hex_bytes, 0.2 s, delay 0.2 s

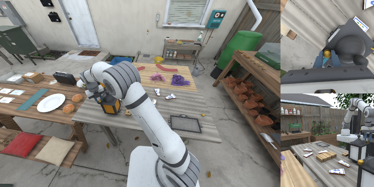R -314 558 462, 0 100 0, 80 0 60, 24. Base. Camera 760, 0 72 69, 100 0 0

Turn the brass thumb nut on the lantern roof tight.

8008008008007FED4AD67800800800
